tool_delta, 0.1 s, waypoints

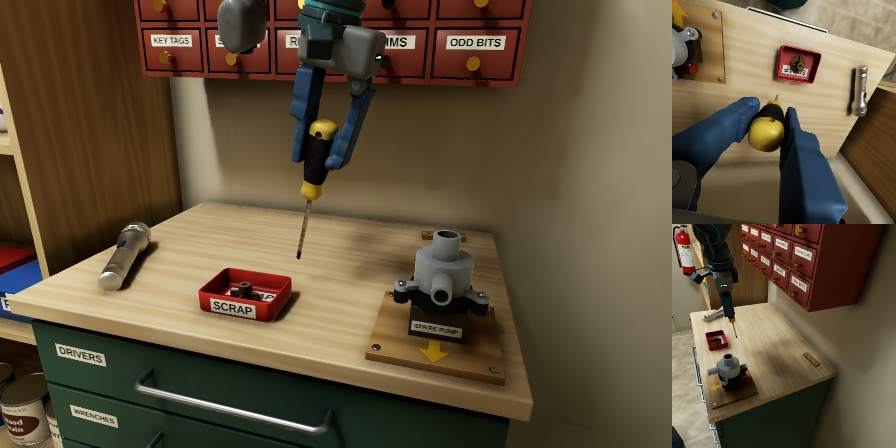R -34 88 506, -19 97 15, -91 -23 35, 31. Camera 284, 1 34 94, 100 -3 0

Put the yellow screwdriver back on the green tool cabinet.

R486550531494496447497
